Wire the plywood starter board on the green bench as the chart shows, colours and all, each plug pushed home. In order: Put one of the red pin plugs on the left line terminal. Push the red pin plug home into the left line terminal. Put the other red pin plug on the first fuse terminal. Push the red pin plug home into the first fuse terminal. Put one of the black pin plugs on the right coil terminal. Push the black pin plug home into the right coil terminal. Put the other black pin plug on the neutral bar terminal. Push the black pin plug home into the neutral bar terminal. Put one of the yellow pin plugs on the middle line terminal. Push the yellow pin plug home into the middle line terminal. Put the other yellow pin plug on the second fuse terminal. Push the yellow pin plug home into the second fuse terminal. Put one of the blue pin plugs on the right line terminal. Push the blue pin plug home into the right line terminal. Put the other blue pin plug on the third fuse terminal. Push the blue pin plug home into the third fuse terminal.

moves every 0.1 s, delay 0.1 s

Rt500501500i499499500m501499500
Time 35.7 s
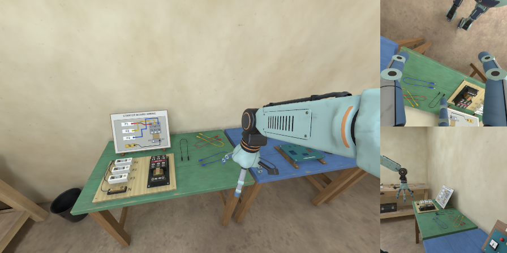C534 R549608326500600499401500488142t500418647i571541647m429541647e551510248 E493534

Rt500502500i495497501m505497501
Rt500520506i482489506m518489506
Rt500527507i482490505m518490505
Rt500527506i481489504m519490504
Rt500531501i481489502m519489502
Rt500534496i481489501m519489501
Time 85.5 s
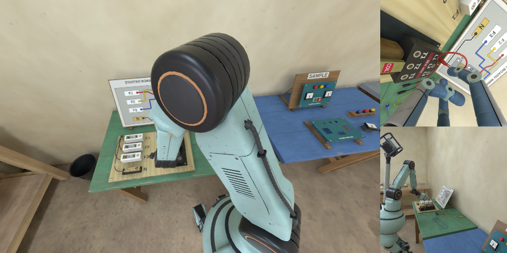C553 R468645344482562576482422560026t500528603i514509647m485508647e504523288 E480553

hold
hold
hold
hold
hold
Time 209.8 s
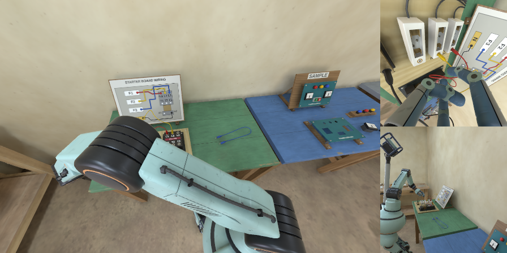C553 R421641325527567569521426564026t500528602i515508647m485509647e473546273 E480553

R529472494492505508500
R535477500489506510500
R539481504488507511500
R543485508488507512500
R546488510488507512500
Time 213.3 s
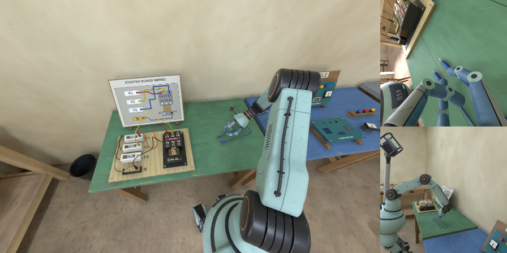C553 R557666366430567474562575523026t500528602i515508647m485508647e576558332 E480553

R500500500
hold
R498500499
R490502496
R481505494500499500500
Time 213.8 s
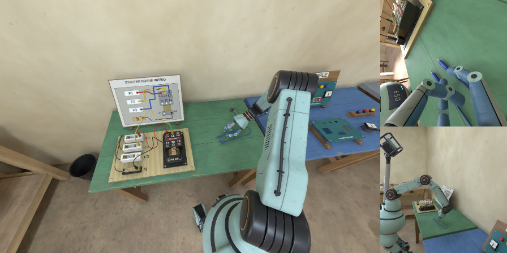C553 R557666366430567474563574524026t500528602i515508647m485508647e576557332 E480553

R480507494
R483507494499499500500
R489508496
R493508497500499500500
R497505499
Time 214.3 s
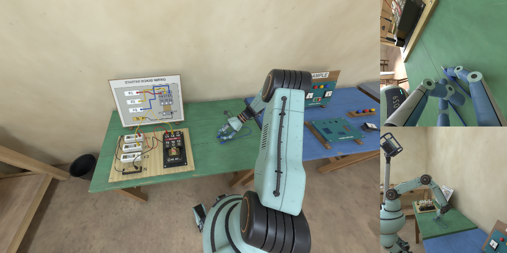C553 R548670362431567472562574524026t500528602i515508647m485508647e571558333 E480553

hold
R500500500
hold
hold
R500502500
R501504501500501500500
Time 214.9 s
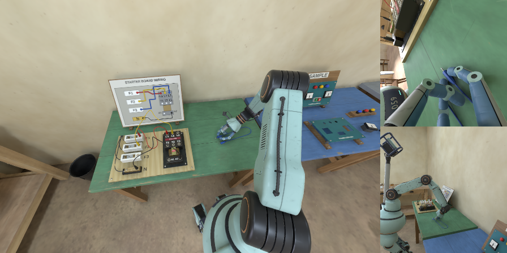C553 R547671362431567472562574525026t500528602i515508647m485508647e571558334 E480553

Rt500500499
R500502500t500500499
Rt500500501m501501500
Rt500500501i500501500m501502500
Ri499502500m501504501
Ri499503500m501505501
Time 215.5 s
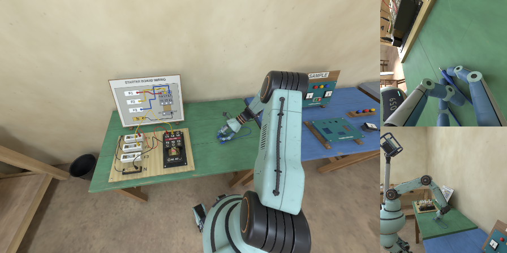C553 R548672362431567473562574524025t500528603i515508646m485507646e572559334 E480553

Ri496500500m505501500
Rt500500499i493497497m507497497
hold
Rt500500501i496499498m504499498
Rt500500501i496500498m504501498
Rm505501498
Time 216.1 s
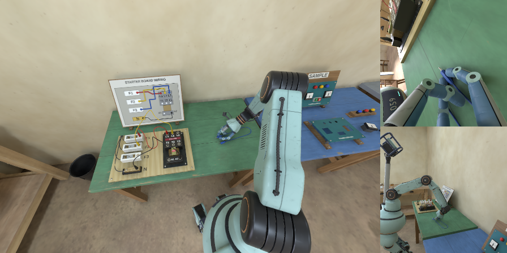C553 R548673362431567473562574524021t500528602i512506645m488506645e572559334 E480553

Rt500500498m505500498
Rt500499499
hold
Rt500499499
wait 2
R500498500t500501502m505499498
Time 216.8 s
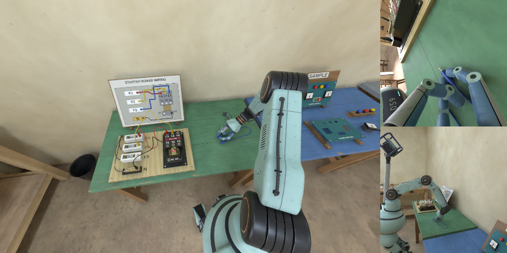C553 R548673362431567473562574524021t500527601i512507645m488507645e572559334 E480553

R500496500t500501499m506499497
R500493500m506498497
R500490500
R500488500
R500487500t500500501m505500498
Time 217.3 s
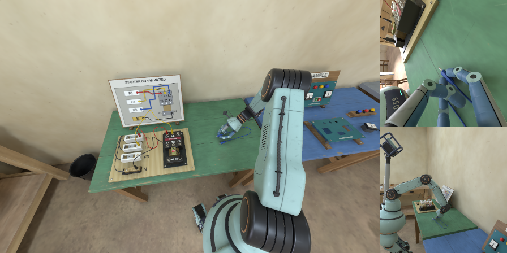C553 R548669362431567473562574524021t500528600i513507645m489506645e571557333 E480553

R500491500
hold
hold
Rt500500502i491495499m510495497
Ri485491491m515492490
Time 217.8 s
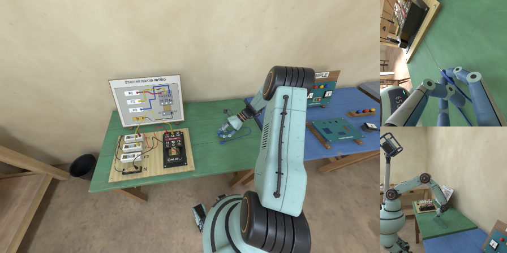C553 R548666362431567473562574524021t500528601i513507646m489506645e571554332 E480553

Rt500500499i484492490
Rm513497491
Ri486497492m511502495
Rm511504496
Rm511504496
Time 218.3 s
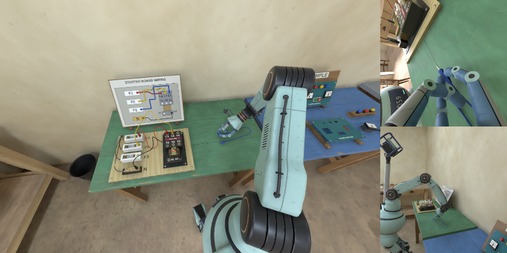C553 R548666362431567473562574524017t500528600i512503644m491499642e571554332 E480553

hold
hold
hold
hold
R500496494503496502500
R500491489506492504500
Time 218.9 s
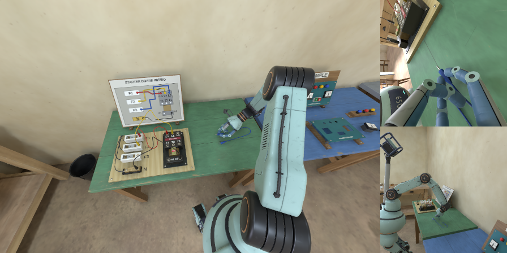C553 R548666362431567473562574524017t500528600i512503645m491500642e571554332 E480553

R499490490508489505500
R498492493510487506500
R496493495510487506500
R495493496510487506500
R494493497511486506500
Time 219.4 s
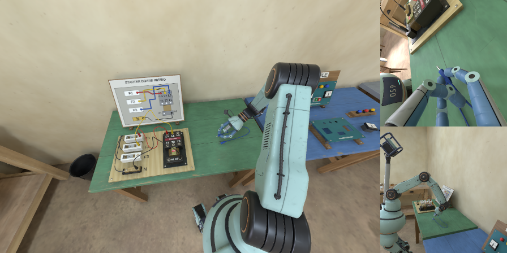C553 R547661358430565469548574547017t500528600i512504645m491500642e570550330 E480553

R494493498511486506500
R493493499510486506500
R492493500510486506500
R491493500511486506500
R492493500511486507500
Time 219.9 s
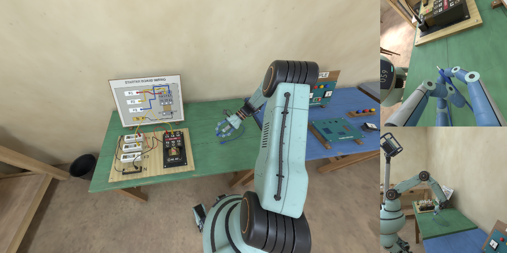C553 R543657357432563463521565573017t500528600i511504645m491500642e566548330 E480553

R491493501511486507500
R490494502510486506500
R490494502510487506500
R490494502510487506500
R489493503510486507500
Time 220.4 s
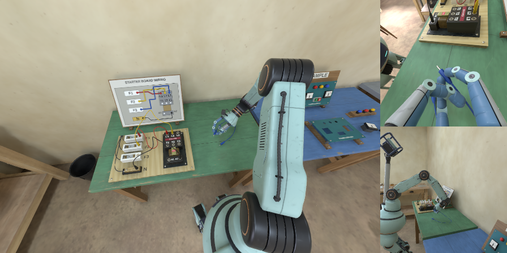C553 R538654357434563459495551586017t500528600i511504645m491500642e563547330 E480553

R489493503510486507500
R489494504511486507500
R488495503510487507500
R488495503510487506500
R488494504510486506500
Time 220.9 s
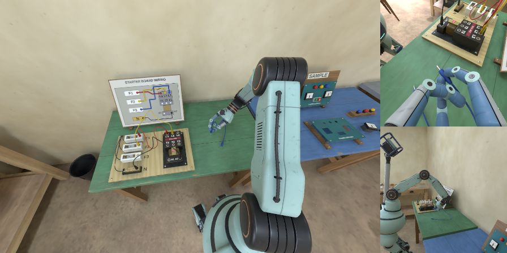C553 R532651359437563455467531589017t500528600i511504645m491500642e559547330 E480553

R488494504510486507500
R487495504510486507500
R487495505510486507500
R487494505509486508500
R486495504509486508500
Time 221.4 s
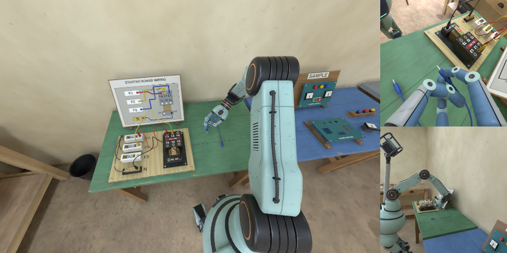C553 R525648361442564450441508580017t500528600i511504645m491500642e554546330 E480553

R487496504510487507500
R487496504510486507500
R487495504509486508500
R486495504509486508500
R486496504509486508500
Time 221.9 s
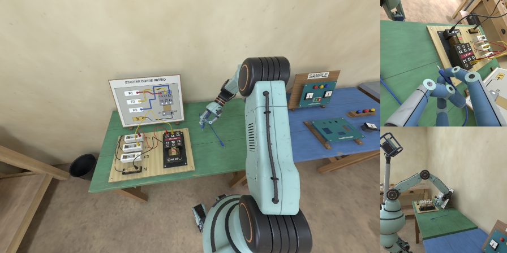C553 R518645363446565447422486561017t500528600i511504645m491500642e549547331 E480553

R486496504509486508500
R486497504509486508500
R486497504508486508500
R486497504508486508500
R486497504508487508500
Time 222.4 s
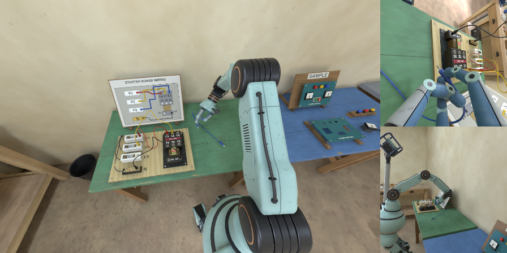C553 R511643365451566443413465535017t500528600i511504645m491500642e543549331 E480553

R486497503508486508500
R486498503508486508500
R486498503508486509500
R486498502508486509500
R486498502508486509500
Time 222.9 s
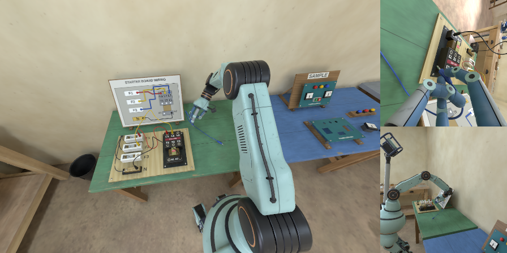C553 R502642367456567441416446501017t500528600i511504645m491500642e537551332 E480553

R486499501507486509500
R487499501507486509500
R487499501507485509500
R487500501507485509500
R487501500506486509500
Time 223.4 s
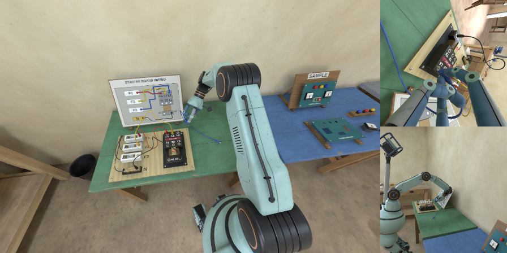C553 R495641367461568438430434471017t500528600i511504645m491500642e533554333 E480553

R486500499506486509500
R487501499506485509500
R488501498505485509500
R488502497505486510500
R488502497505485510500
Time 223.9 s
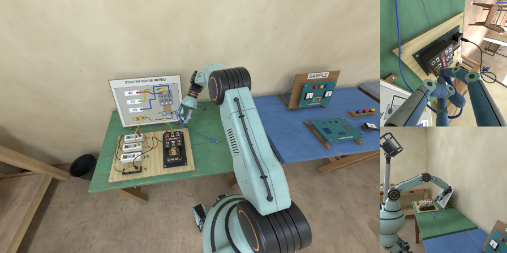C553 R489641367466569436451429450017t500528600i511504645m491500642e528556333 E480553

R488503496504485510500
R489504495504486509500
R488505493503487508500
R488505492501490506500
R492504495500495503500
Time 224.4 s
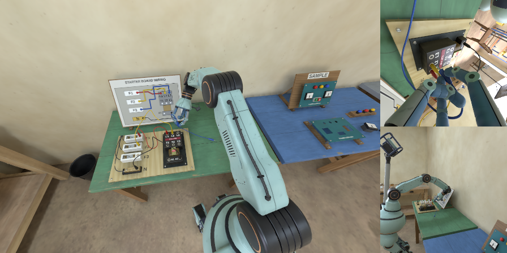C553 R483643364472568432480427435017t500528600i511504645m491500642e523560333 E480553

R497501498
hold
hold
R506510502
R511519503501500500500
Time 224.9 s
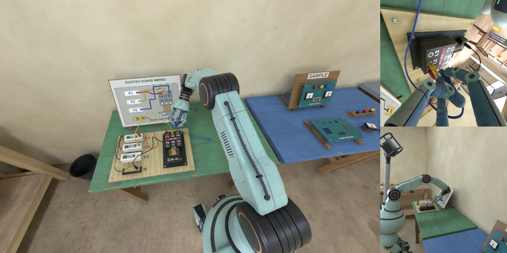C553 R481644363473567431485426434017t500528600i511504645m491500642e522561333 E480553

R507519500
R500514497
R497507497
hold
hold
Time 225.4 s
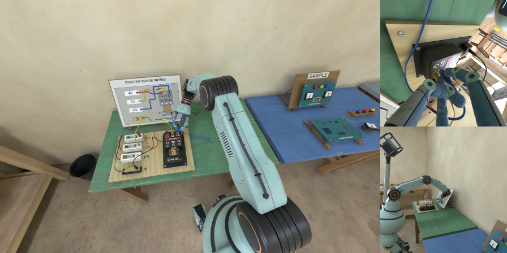C553 R483652362473568432485427434017t500528600i511504645m491500642e523564335 E480553

hold
R498502499
R496503497
R496503497
R497502498
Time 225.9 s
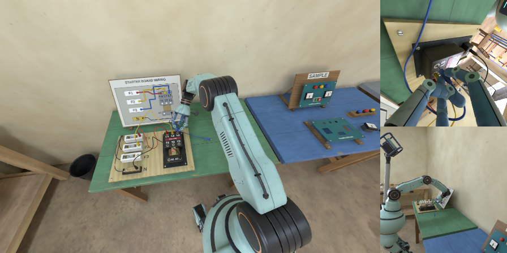C553 R482653362473568432485427433017t500528600i511504645m491500642e522564334 E480553

R499502499
R500502500
R501501501
R502501502
R501501501
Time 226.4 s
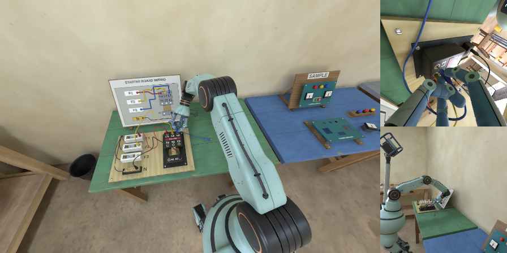C553 R481654361473568432485427433017t500528600i511504645m491500642e522565334 E480553

hold
hold
hold
hold
hold
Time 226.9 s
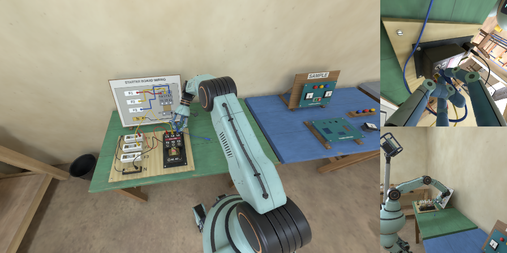C553 R482654362473568432485427433017t500528600i511504645m490500642e522565335 E480553

hold
R500503500
R500505500499500499500
R500505500
R500505500
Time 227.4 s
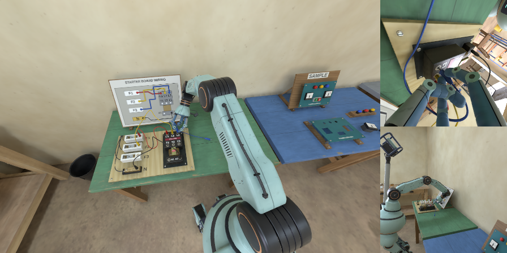C553 R482655362474567431484426434018t500528600i511505645m490502643e521566335 E480553

R500505500
R500505500
hold
hold
hold
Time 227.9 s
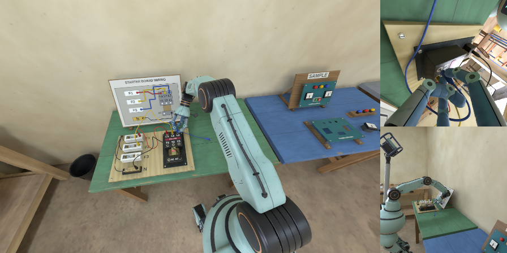C553 R482656362473567431485426434018t500528600i511505645m490504643e521567335 E480553

hold
Ri508504499m493504499
Ri507504499
Ri507504499m493504499
Rt500500501i505503501m493504499
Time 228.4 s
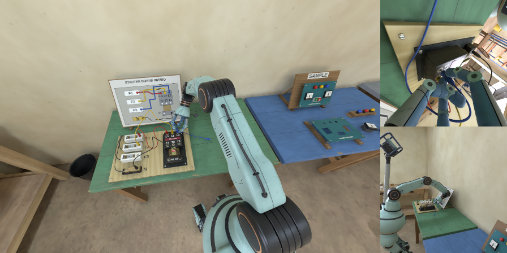C553 R482656362474567431484426434025t500528600i516508643m486506642e521567335 E480553

Ri500501502m496503502
Rt500500502i498500502m500501503
Ri497499502m505499502
Rm505499502
Rm502500502
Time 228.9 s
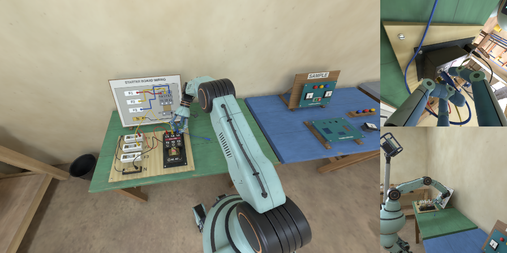C553 R482656362474567431484426434029t500528602i517509646m483509644e521567335 E480553

hold
hold
R500495500m500500501
R500490500
R500488500
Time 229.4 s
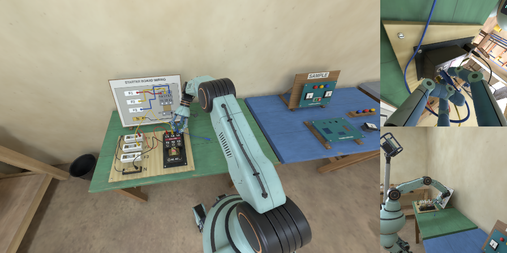C553 R482655362474568431484427434027t500528602i516509646m484509646e522567335 E480553

R500490501
R500494501
R500499500
hold
R500501500
hold
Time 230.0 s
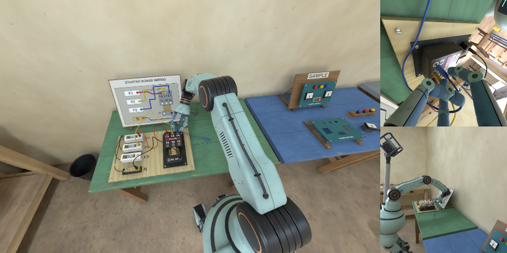C553 R482652362474568431484427434027t500528602i516509646m485509647e522564334 E480553

hold
Ri492496500m508495500
Ri484491491m516491491
Ri484491491m516491491
Ri484492490m516491490
Ri483494490m517495490
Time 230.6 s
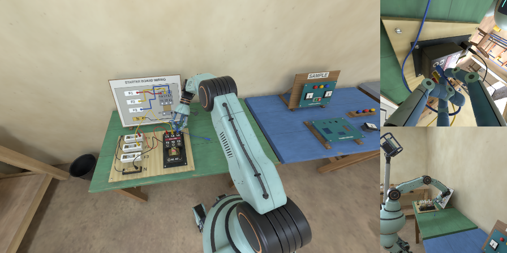C553 R482652362474567431484426434017t500528602i510503644m490503644e522564335 E480553

Ri482496490m518496490
Rt500500499m518497490
Rt500500498
Ri483496490
hold
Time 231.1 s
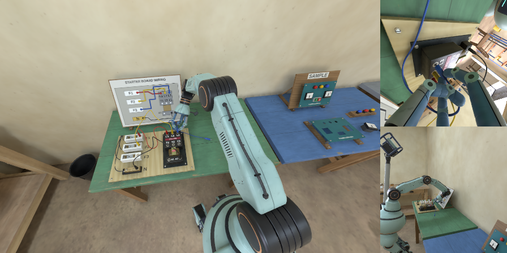C553 R482652362474567431484426434017t500528602i510503644m490502644e522564335 E480553

hold
hold
R500503500
R500505499
R501508499
R501510500
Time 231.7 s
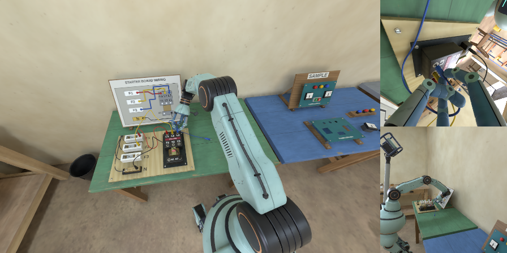C553 R482652362474567431485426434017t500528601i510504644m490503644e522564335 E480553

R500510500
R500510500
hold
hold
hold
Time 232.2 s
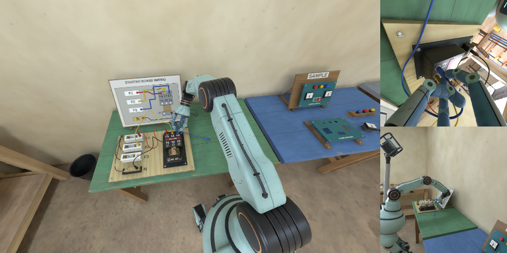C553 R482654362473567431485426434019t500528600i509507644m489506645e522566335 E480553

hold
hold
R500503500
R500500500
R500497500
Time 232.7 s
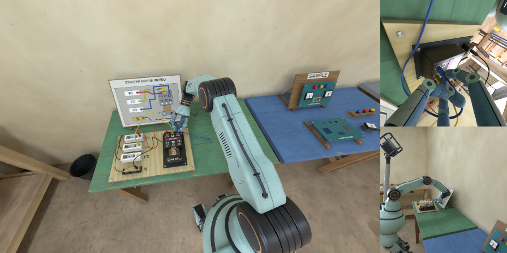C553 R482654362473567431485426434018t500528601i509506644m489506645e522566335 E480553

R500496500
R500497500
hold
hold
Ri507504499m493504499
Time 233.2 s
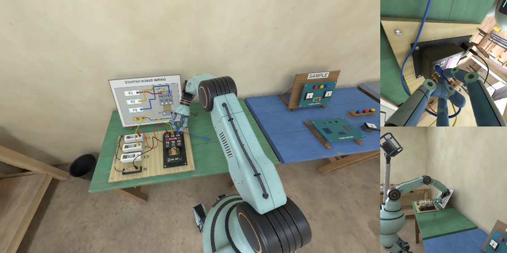C553 R482653361474568431484427434016t500528600i510503644m490502644e522565335 E480553

Rt500500501
Ri507505499m493505499
Rt500500502i509506500m492506500
R500500500i503503502m497503502
Ri499501503m501502503
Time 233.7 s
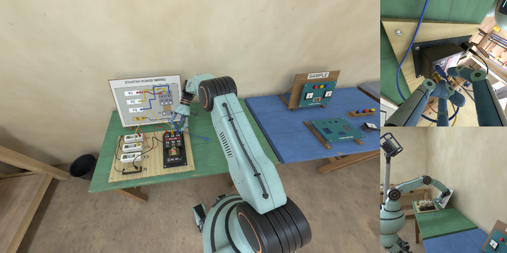C553 R482653362474568431484427434030t500528602i519509643m481508643e522565335 E480553

Rt500500498i495499502m504500502
Ri497499502m503500501
Rm502500501
Ri499500501m501500501
hold
Rt500500501
R501499502501500500500
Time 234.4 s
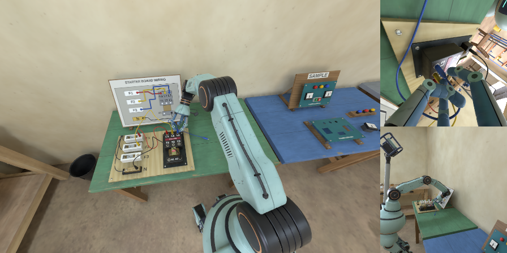C553 R482653362474567431484427434026t500528600i515508646m485509646e522565335 E480553

R504492511503501501500t500500502
R509483521506503502500
R513476530509504502500
R515473534510505501500
R517478532508506498500
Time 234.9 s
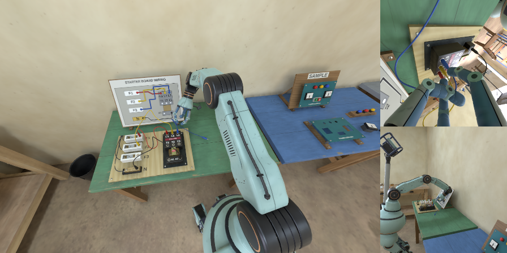C553 R486645372469574440483433427026t500528602i515508646m485509646e525561334 E480553

R518487525505508495500
R513495514502509491500
R508499506500510487500
R506501501499510485500
R506502499499510484500
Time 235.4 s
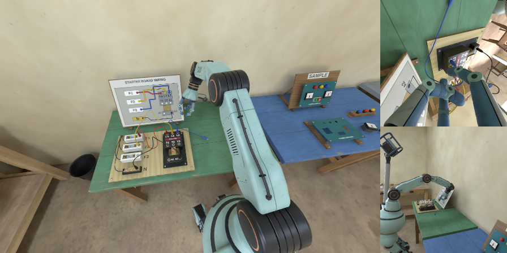C553 R493640382473582449461442428026t500528602i515508646m485509646e529559334 E480553

R506503499498510484500
R506503498498510485500
R506504497499511485500
R506505496500511485500
R506505496500510485500
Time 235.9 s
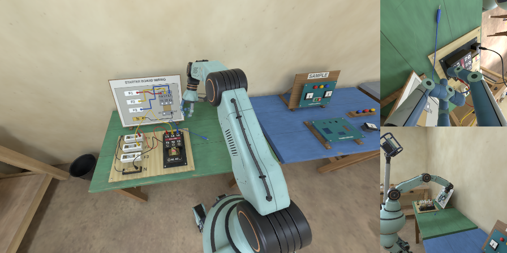C553 R498643381489587452430459442026t500528602i515508646m485509646e526557333 E480553

R506505496499510485500
R506507495499510485500
R506508494500510485500
R506507493501510485500
R507507493501510485500
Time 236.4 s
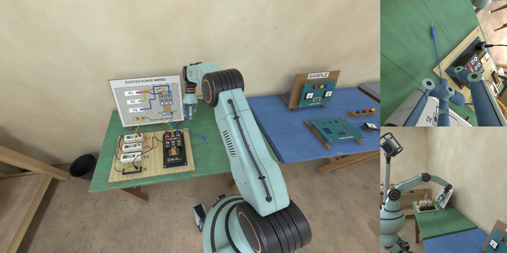C553 R501646378503588452413479456026t500528602i515508646m485509646e524557332 E480553

R507508493501510485500
R506509493502510485500
R506509492502509484500
R506509491502509484500
R506510491503509484500
